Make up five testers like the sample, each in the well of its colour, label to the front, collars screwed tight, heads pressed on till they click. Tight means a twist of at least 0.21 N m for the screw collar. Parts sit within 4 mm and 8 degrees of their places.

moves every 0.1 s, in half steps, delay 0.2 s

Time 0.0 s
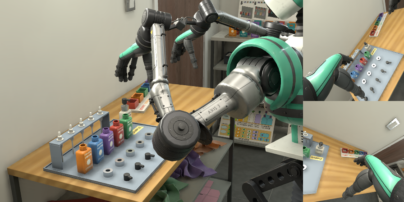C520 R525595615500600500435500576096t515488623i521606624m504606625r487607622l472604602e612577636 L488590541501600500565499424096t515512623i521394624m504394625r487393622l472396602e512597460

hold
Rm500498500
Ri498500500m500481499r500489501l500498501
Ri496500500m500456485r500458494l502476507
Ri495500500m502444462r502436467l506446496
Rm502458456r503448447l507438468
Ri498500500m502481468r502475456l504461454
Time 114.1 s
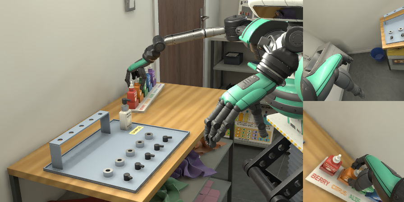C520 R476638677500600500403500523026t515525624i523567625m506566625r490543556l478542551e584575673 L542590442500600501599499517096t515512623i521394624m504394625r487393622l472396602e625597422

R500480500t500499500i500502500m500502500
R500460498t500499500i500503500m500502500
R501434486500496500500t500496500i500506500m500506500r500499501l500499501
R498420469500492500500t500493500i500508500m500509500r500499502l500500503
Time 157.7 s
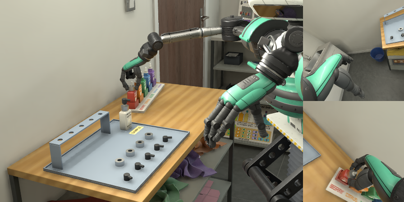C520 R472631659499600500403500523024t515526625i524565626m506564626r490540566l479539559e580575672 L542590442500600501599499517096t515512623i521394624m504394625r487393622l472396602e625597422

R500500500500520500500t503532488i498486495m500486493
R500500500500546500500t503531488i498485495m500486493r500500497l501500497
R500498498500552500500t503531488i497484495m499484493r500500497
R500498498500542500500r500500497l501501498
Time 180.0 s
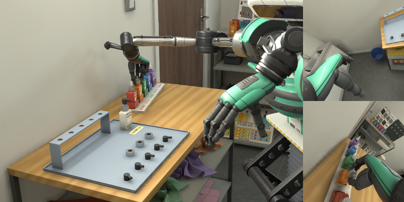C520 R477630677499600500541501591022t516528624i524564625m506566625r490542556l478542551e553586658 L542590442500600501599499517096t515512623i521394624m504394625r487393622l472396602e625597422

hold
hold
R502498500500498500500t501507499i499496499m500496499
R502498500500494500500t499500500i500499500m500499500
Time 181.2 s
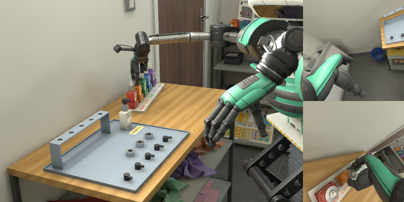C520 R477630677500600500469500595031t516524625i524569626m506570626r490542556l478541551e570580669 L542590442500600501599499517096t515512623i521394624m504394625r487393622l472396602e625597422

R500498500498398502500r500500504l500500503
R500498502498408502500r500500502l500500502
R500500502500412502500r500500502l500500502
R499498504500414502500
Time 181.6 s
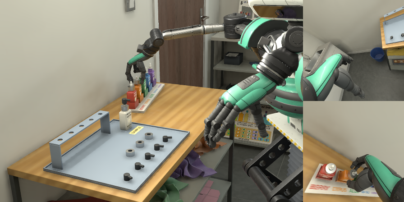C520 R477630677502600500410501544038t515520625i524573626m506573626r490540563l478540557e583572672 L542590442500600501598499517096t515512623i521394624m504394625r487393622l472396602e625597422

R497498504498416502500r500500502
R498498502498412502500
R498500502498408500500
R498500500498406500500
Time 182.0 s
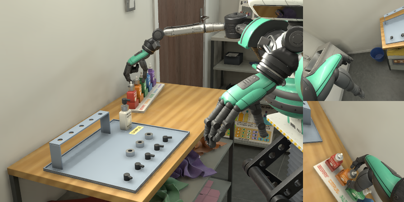C520 R477630677501600501402501482038t515520625i524574626m506573626r490540565l478539559e582573672 L542590442500600501599500517096t515512623i521394624m504394625r487393622l472396602e625597422

R498500500498410500500e405530462
R498500500500414500500
R498496498500440500500
R503500496500474498500
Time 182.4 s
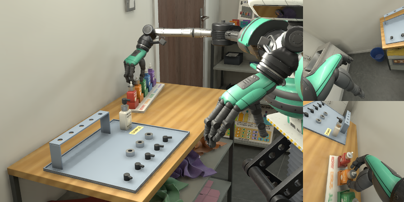C520 R477630678500600500434500425038t515520625i524574626m506573626r490540566l478539559e567580667 L542590442500600501598500517096t515512623i521394624m504394625r487393622l472396602e625597422

hold
hold
R500500500500500498500
hold
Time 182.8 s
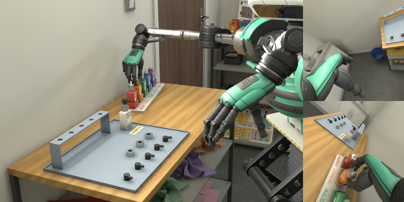C520 R477630677500600500457500410038t515520625i524574626m506573626r490540566l478539559e556581661 L542590442500600501599499517096t515512623i521394624m504394625r487393622l472396602e625597422

Rt500505500i500495500m500495500
R500502502t500506500i500494500m500494500
Ri500494500m500494500
Rt500505500i500493500m500494500
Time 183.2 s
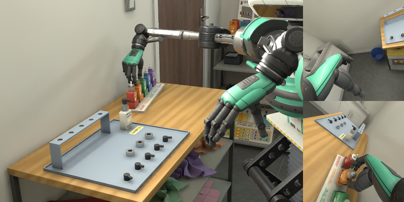C520 R476630677500600500457500410036t515521625i524573626m506572626r490540566l478539559e555581661 L542590442500600501598499517096t515512623i521394624m504394625r487393622l472396602e625597422

Rt500505500i500493500m500494500
Rt500500499i499493500m500499500
Rt500505499i499497499m500498499r500500499
Rt501511497i499496498m500496497r500500497l501500498
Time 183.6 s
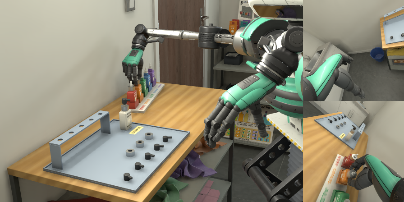C520 R476630677500600500457500410024t515526625i524565626m506565626r490540566l478539559e555582661 L542590442500600501598499517096t515512623i521394624m504394625r487393622l472396602e625597422

Rt501514497i499496498m500494498
Rt501512497m500495498r500500497l501501497
Ri499494498r500500497
Ri499493498m500494498l501500498
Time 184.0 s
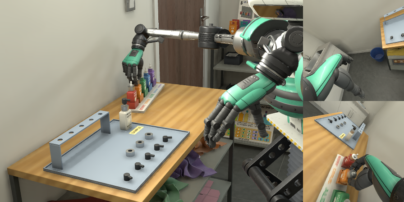C520 R476630678500600500457500410022t515527624i524565626m506565626r490540563l479540557e555582661 L542590442500600501599499517096t515512623i521394624m504394625r487393622l472396602e625597422

Rt501511497r500500497l500500498
Rt501512497l500500498
Rr500501497l500500498
Rr500501497l500501498
R500498500500508500500t501513497l500501498
R500498500500532500500m499493498r500501498l500501498
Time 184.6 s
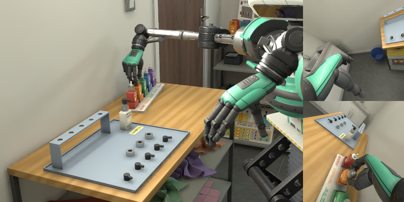C520 R476630677500600500457500410022t515527624i524564626m507565625r490541559l479540553e555582661 L542590442500600501599499517096t515512623i521394624m504394625r487393622l472396602e625597422

R502498502500560500500
R504498503502586502500t502514496i498492498m500492497r500501499
R504498501500600502500t502515496r500501499
R504500499500598502500
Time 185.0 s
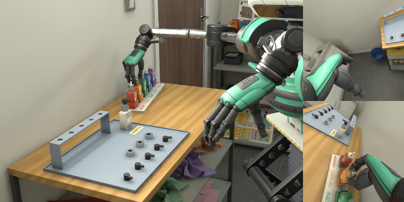C520 R476630678501600500432501427022t514528624i524564626m506564626r490542557l478541551e564581666 L542590442500600501599499517096t515512623i521394624m504394625r487393622l472396602e625597422

R500500498500592502500
R500500498500586502500
R502498498500584502500
R502498498502584500500
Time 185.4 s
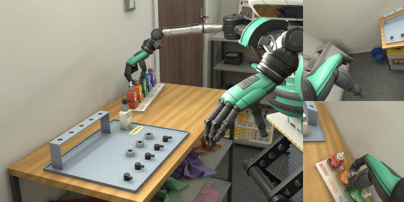C520 R477631678501600500401501488021t514528624i524564626m507564626r490543556l478541551e582574672 L542590442500600501598499517096t515512623i521394624m504394625r487393622l472396602e625597422

R500500498502590500500
R498498500502598500500
R498498500502604500500
R500498500502610500500
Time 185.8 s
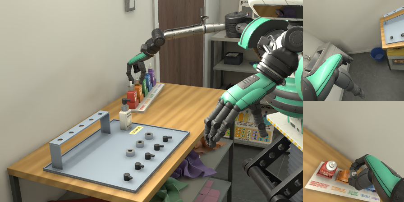C520 R477631677500600499413501550021t514527624i524564626m507564626r490543556l478541551e584572673 L542590442500600501599499517096t515512623i521394624m504394625r487393622l472396602e625597422

R500500500502612500500e418544472
R500500500502612500500
R498498498502612498500
R500500498500612498500e399530441
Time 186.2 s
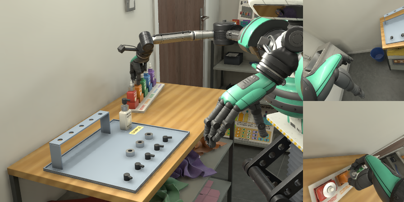C520 R477631678499600499475500597021t514527624i524564626m507564626r490543556l478541551e571579669 L542590442500600501598500517096t515512623i521394624m504394625r487393622l472396602e625597422

R501500496500580498500t504515496
R501498496501536496500
hold
hold
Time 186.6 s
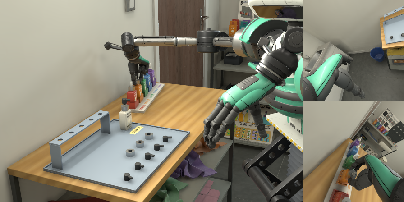C520 R477631677499600500539500592021t515527624i524564626m507564626r490543556l478541551e553585659 L542590442501600501599499517096t515512623i521394624m504394625r487393622l472396602e625597422

R502498500500500500500
hold
Rt501510498i499495499m499495499
Rt500502500i500499500m500499500
R500498500500492500500t500499500i500501500m500501500
R500500500500472500500t500499500i500501500m501501500
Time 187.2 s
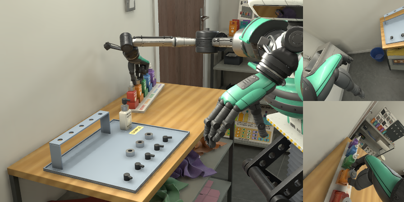C520 R477631677500600500541500591022t515527624i524564626m507564626r490543556l478541551e552586658 L542590442500600501598499517096t515512623i521394624m504394625r487393622l472396602e625597422

R500500500500446500500t500498500i500502500m500502500
R502498500500418500500t500498500i500503500m500503500
R502498500498398500500t500493499i500508499m500508499r500499502l500499501
R502500500498390500500t500495499i500506499r500497503l501497503
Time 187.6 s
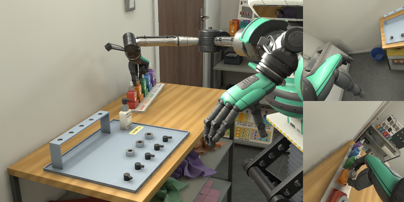C520 R477631677500600500521500598026t515525625i524566626m507566626r490543556l478541551e557585662 L542590442500600501599499517096t515512623i521394624m504394625r487393622l472396602e625597422

R502500500498388500500t500497500r500498506l501498505
R500498500498386500500m500501500r500499504
R500498500498390502500r500500503l500500503
R502498500498400502500t500501500r500500502
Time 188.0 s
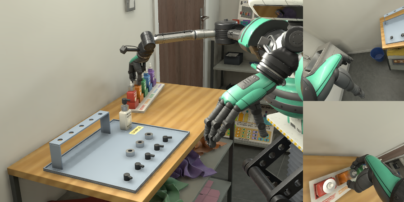C520 R477631677501600500446501584038t515520624i524573625m507574625r490540559l479539554e575577671 L542590442500600501599499517096t515512623i521394624m504394625r487393622l472396602e625597422

R502498502498408502500r500500502l500500502
R499498504498414502500r500500502
R497498504498416502500r500500502l500500502
R497500504498416502500r500500502
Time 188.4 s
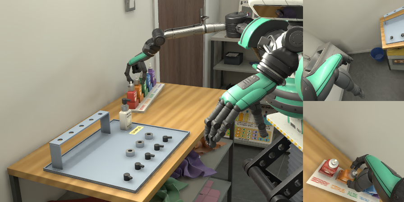C520 R477631677502600500403502525038t515520624i524573625m507573625r490540563l478539557e584572673 L542590442500600501598499517096t515512623i521394624m504394625r487393622l472396602e625597422

R498500502498412502500
R498498500498406502500l501500501
R498498500500406500500
R498500502500410500500e402532457
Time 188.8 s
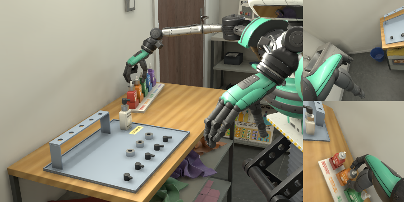C520 R477631678501600500407501463037t515520624i524573625m507573625r490540565l478539559e579575672 L542590442500600501599500517096t515512623i521394624m504394625r487393622l472396602e625597422

R500502500500418498500
R500498498500446498500
hold
hold
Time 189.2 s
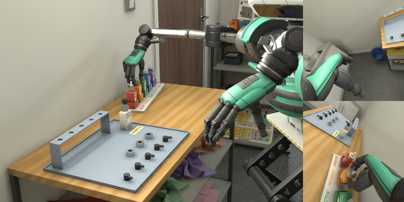C520 R477630678499600500449500414037t515520624i524573625m507573625r490540566l479539560e560582664 L542590442500600501598500517096t515512623i521394624m504394625r487393622l472396602e625597422

hold
R502500500500500500500
hold
Rt500505500i500496500m500495500
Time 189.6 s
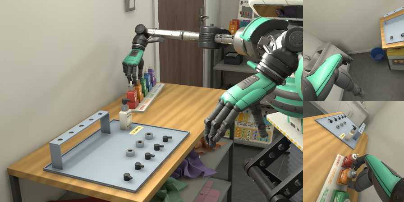C520 R477630678500600500457500410037t515520624i524573625m507573625r490540566l479539560e556582661 L542590442500600501599500517096t515512623i521394624m504394625r487393622l472396602e625597422

R500498500
Ri500496500m500495500
Rt500504500i500496500m500495500
Rt500504500i500496500m500495500
